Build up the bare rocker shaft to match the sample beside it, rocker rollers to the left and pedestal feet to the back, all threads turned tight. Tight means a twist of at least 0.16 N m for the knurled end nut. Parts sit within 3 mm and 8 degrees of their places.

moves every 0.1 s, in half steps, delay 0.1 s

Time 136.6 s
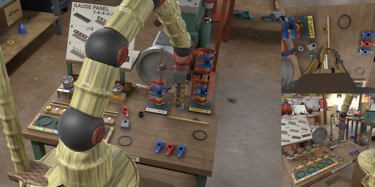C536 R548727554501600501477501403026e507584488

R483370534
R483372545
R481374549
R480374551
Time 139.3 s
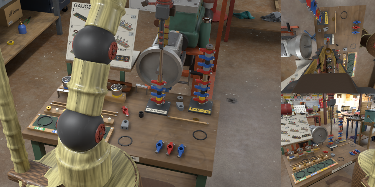C536 R527673577500600500477500403026e490570483

R501508496
R501508496
R501508496
R500508497
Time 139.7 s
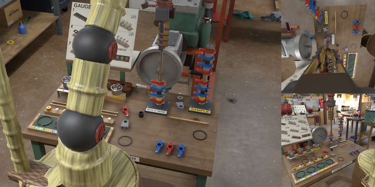C536 R527675577500600500477500403026e491570484

R500506497
R500506497
R501508496
R501506496
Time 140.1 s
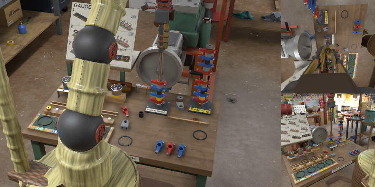C536 R527677577500600500477500403026e491571484

hold
hold
hold
R501524496
R501554493
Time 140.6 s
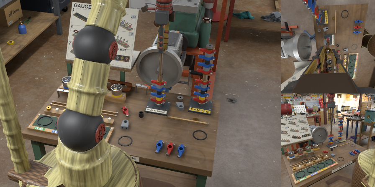C536 R527678577500600500477500403026e491571485

R501582493
R503590494
R501586496
R500574494
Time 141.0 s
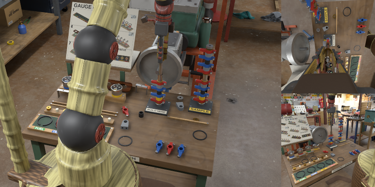C536 R527695577500600500477500403026e493577490

R500550494
R500534494
R501516496
hold
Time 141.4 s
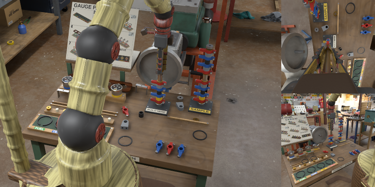C536 R527705577500600500477500403026e494580492

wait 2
R500496494500500500540
R500496494500500500540
R500496494500500500540
R501496496500500500540
R501496496500500500540
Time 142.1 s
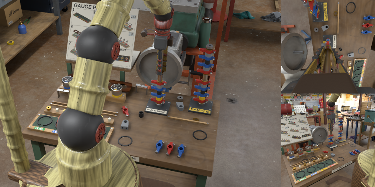C536 R527706577500600500477500403026e494580492

R501496496500500500540
R501496496500500500540
R501496499500500500540
R501496499500500500540
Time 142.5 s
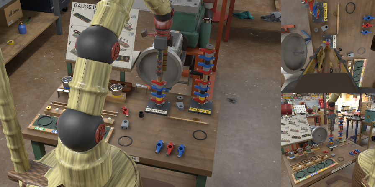C536 R527706576500600500477500403046e494580492

R500496497500500500538
R500496497
hold
hold
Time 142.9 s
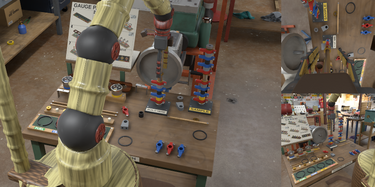C536 R527706576500600500477500403082e494580493

hold
R499494499
R490480498
R477464500
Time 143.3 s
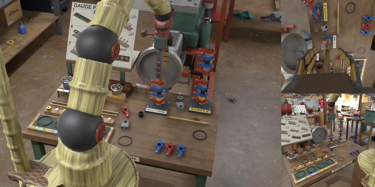C536 R527705576500600500477500403088e494579492

R465452490
R456452476500498500500
R451464444500484500500
R450480412500464500500
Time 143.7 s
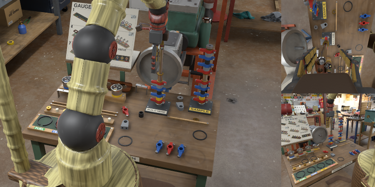C536 R519697574501600500478501402088e488572485

R460500394499436499500
R476512395499416496500
R494524408500404494500
R505530422501400493500
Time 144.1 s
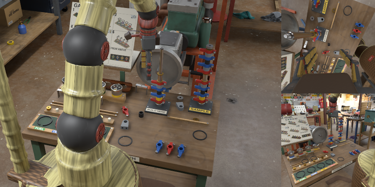C536 R512698553503600502526501404088e483564472

R516534431503398492500
R520534435504398493500
R525532442506404494500
R526532447507412496500
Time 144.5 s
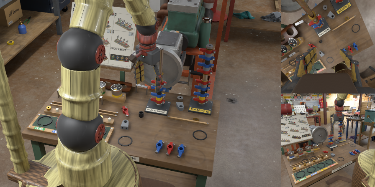C536 R515705540504600508584501445088e484562464

R527530454507416496500
R529530455506420497500
R530526459506422497500
R527528459506424500500
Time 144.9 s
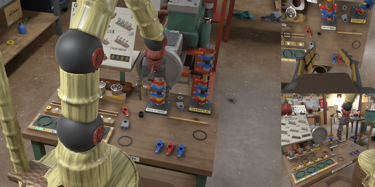C536 R520712530499599514600500501088e489563461

R524530459506424500500
R524534459506420503500
R527540454506412503500
R532548447506406503500
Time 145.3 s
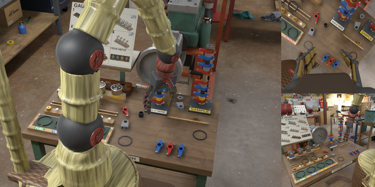C536 R526719522489598516584501555088e497568461

R536558437503406503500
R537564430501414501500
R536562434500438500500
R532552441501460499500
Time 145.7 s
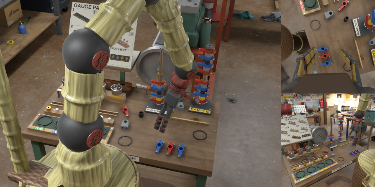C536 R533732509478597508535500594088e510577464

R523540455500480497500
R516526468
R506512483
R500500494499500499500
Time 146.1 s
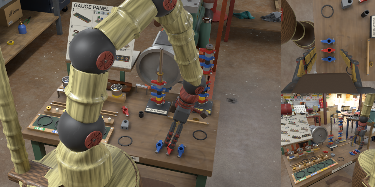C536 R538740501478597505523500597088e515581463

R497496500
hold
hold
hold
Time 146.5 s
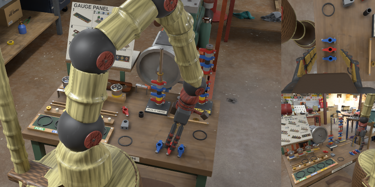C536 R538740501478597505523500597088e515581464

R497496500
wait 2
R497518503
R499538504
R497552503500498500500
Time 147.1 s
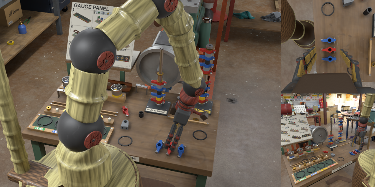C536 R538744502478597505523501597088e517584466

R499550501
R497536497
R499520499
R499506499
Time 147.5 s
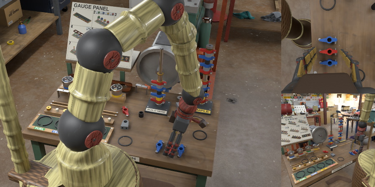C536 R538752502478597505522500598088e520590469

hold
hold
R499498499500500500473
R499500499
R499500499
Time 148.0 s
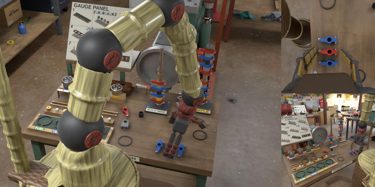C536 R538753502478597505522500598088e521590469

R499500499
hold
hold
hold
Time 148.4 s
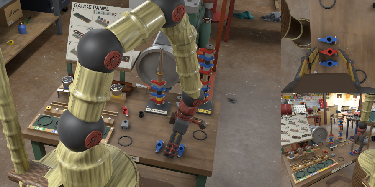C536 R538754502478597505522500598072e521590469

hold
hold
R496478501
R494454508
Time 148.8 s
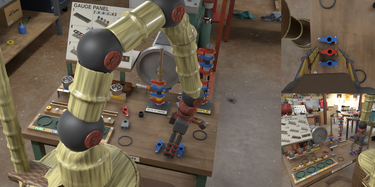C536 R538753502478597505522501597072e520590469

R490426532501506499500
R482412556500516500500
R478400578500530500500
R478396589501546501500
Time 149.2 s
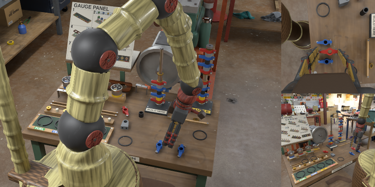C536 R536738510479598506530500595072e510579467

R479394593501562501500
R481396592501572501500
R486396592501578501500
R491394590503580503500
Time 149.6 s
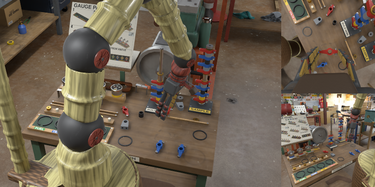C536 R532718529485598515569500573072e499569464

R492390586503580503500
R489386581501580501500
R484384578501578501500
R481388578501576501500
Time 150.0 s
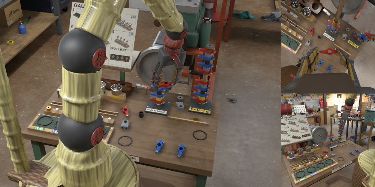C536 R530695547495598522597500524072e489562461

R481394583501564501500
R481404586500550500500
R486424583500532500500
R491446573501520501500
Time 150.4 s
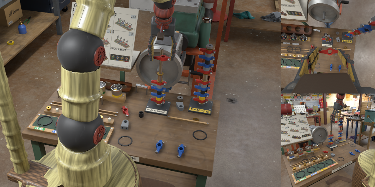C536 R526675565504598521598499482072e485560465

R497468557
R500482540
R500492520
hold
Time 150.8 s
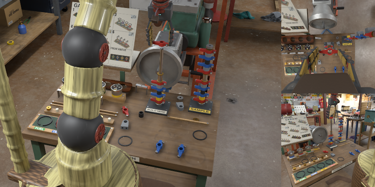C536 R525669577505598521597500477072e485562470

hold
hold
hold
hold
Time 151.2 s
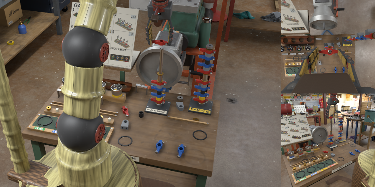C536 R525669577505597522597500477072e485562470

R503498497
R504498496
hold
hold
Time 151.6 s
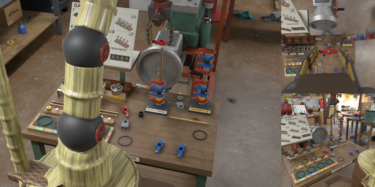C536 R525669577505597522597500477072e485563470

R501496496
hold
R501498496
R500504497500498500500
R499508496
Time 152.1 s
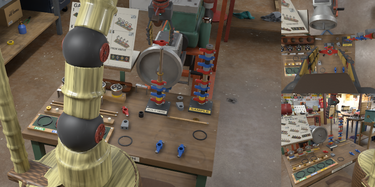C536 R526670577505597522597500477072e485563470

R499508496
R500508497
R501508496
R501510496
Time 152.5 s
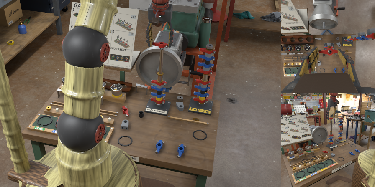C536 R525672576505598522597500478072e486563471

R501508496
R500508497
R500508497
R500508497
